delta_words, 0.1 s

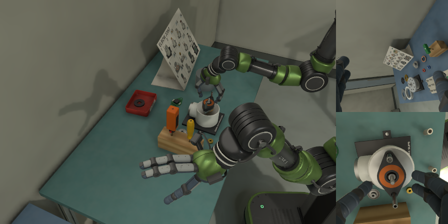R 189 909 1032, 4 100 -2, 90 -5 -43, 62, tips 0 -40 145, 12 39 146, -12 39 147. L -17 576 360, -92 32 -23, 31 95 8, 126, tips 0 75 145, 12 -74 147, -12 -74 147. Base. Camera 1888, 0 70 72, 100 0 0

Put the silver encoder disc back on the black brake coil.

R left 7 up 35 near 5 tipaway 0 open 1t500500500i500500500m500500500 L right 0 tipaway 0
